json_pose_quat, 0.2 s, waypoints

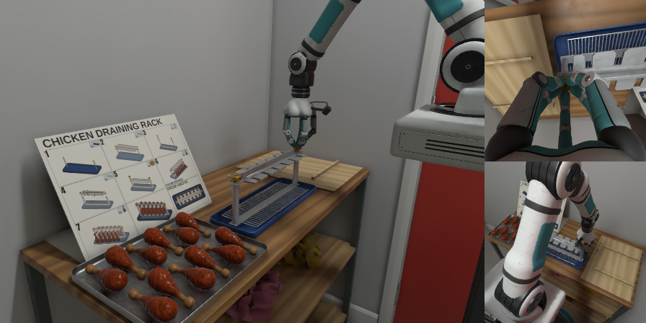R 514 -39 950, 0 0 -100, 86 52 0, 15, tips 0 -15 146, 15 -6 146, 11 12 146, -10 13 145, -15 -5 146. Base. Camera -10 964 1234, 57 -76 -30, -80 -60 2
{"arm": {"position": [0.514, -0.039, 0.950], "rotation": [0.002, -0.491, -0.871, 0.000], "gripper": 0.015, "thumb": [0.000, -0.015, 0.146], "index": [0.015, -0.006, 0.146], "middle": [0.011, 0.012, 0.146], "ring": [-0.010, 0.013, 0.145], "little": [-0.015, -0.005, 0.146]}, "base": [0.000, 0.000, 0.000]}

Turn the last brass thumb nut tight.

{"arm": {"position": [0.513, -0.039, 0.946], "rotation": [0.002, -0.677, -0.736, 0.000], "gripper": 0.001, "thumb": [0.000, -0.009, 0.143], "index": [0.009, -0.003, 0.143], "middle": [0.004, 0.006, 0.142], "ring": [-0.006, 0.008, 0.142], "little": [-0.008, -0.003, 0.142]}}
